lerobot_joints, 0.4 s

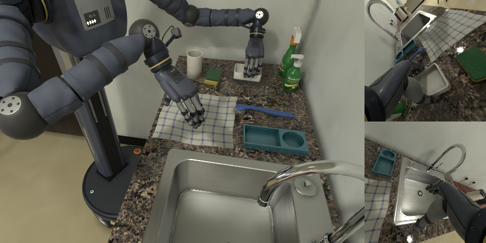R joints 68 30 -72 118 -141 97 -105, 507 -64 1139, 0 0 -100, 100 0 0, 96, tips 15 -12 123, 21 106 124, 4 106 125, -13 107 122, -28 104 102. L joints 17 47 6 72 78 -93 -80, 473 469 989, 0 0 -100, -40 91 0, 76, tips 16 -2 124, 21 -93 125, 4 -93 125, -13 -93 121, -28 -90 109. Torso joints 866. Base. Camera 806 -469 1589, -43 57 -70, 80 60 0
{"right_j1.pos": 67.9, "right_j2.pos": 30.4, "right_j3.pos": -71.7, "right_j4.pos": 117.9, "right_j5.pos": -141.0, "right_j6.pos": 97.1, "right_j7.pos": -104.6, "right_grip.pos": 100, "right_thumb_x.pos": 14.9, "right_thumb_y.pos": -12.0, "right_thumb_z.pos": 123.1, "right_index_x.pos": 21.1, "right_index_y.pos": 105.6, "right_index_z.pos": 124.2, "right_middle_x.pos": 3.9, "right_middle_y.pos": 106.3, "right_middle_z.pos": 125.3, "right_ring_x.pos": -12.5, "right_ring_y.pos": 106.7, "right_ring_z.pos": 121.6, "right_little_x.pos": -28.2, "right_little_y.pos": 104.3, "right_little_z.pos": 102.2, "left_j1.pos": 16.6, "left_j2.pos": 46.5, "left_j3.pos": 6.2, "left_j4.pos": 72.3, "left_j5.pos": 78.4, "left_j6.pos": -92.6, "left_j7.pos": -79.7, "left_grip.pos": 79, "left_thumb_x.pos": 15.8, "left_thumb_y.pos": -2.1, "left_thumb_z.pos": 124.4, "left_index_x.pos": 21.1, "left_index_y.pos": -93.0, "left_index_z.pos": 125.4, "left_middle_x.pos": 4.0, "left_middle_y.pos": -93.5, "left_middle_z.pos": 125.3, "left_ring_x.pos": -12.7, "left_ring_y.pos": -93.5, "left_ring_z.pos": 121.2, "left_little_x.pos": -28.0, "left_little_y.pos": -90.5, "left_little_z.pos": 108.7, "t1.pos": 865.7, "forward.pos": 0.0, "left.pos": 0.0, "turn_left.pos": 0.0}

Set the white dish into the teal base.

{"right_j1.pos": 67.9, "right_j2.pos": 30.5, "right_j3.pos": -71.7, "right_j4.pos": 118.0, "right_j5.pos": -141.0, "right_j6.pos": 97.1, "right_j7.pos": -104.5, "right_grip.pos": 100, "right_thumb_x.pos": 14.9, "right_thumb_y.pos": -12.0, "right_thumb_z.pos": 123.1, "right_index_x.pos": 21.1, "right_index_y.pos": 105.6, "right_index_z.pos": 124.3, "right_middle_x.pos": 3.9, "right_middle_y.pos": 106.3, "right_middle_z.pos": 125.3, "right_ring_x.pos": -12.6, "right_ring_y.pos": 106.7, "right_ring_z.pos": 121.6, "right_little_x.pos": -28.2, "right_little_y.pos": 104.3, "right_little_z.pos": 102.2, "left_j1.pos": 26.3, "left_j2.pos": 41.8, "left_j3.pos": -1.0, "left_j4.pos": 77.5, "left_j5.pos": 74.2, "left_j6.pos": -93.4, "left_j7.pos": -67.3, "left_grip.pos": 64, "left_thumb_x.pos": 15.6, "left_thumb_y.pos": -21.0, "left_thumb_z.pos": 124.0, "left_index_x.pos": 21.0, "left_index_y.pos": -83.1, "left_index_z.pos": 125.5, "left_middle_x.pos": 4.1, "left_middle_y.pos": -88.6, "left_middle_z.pos": 125.2, "left_ring_x.pos": -12.5, "left_ring_y.pos": -90.7, "left_ring_z.pos": 121.4, "left_little_x.pos": -28.0, "left_little_y.pos": -90.5, "left_little_z.pos": 109.3, "t1.pos": 865.8, "forward.pos": 0.0, "left.pos": 0.0, "turn_left.pos": 0.0}
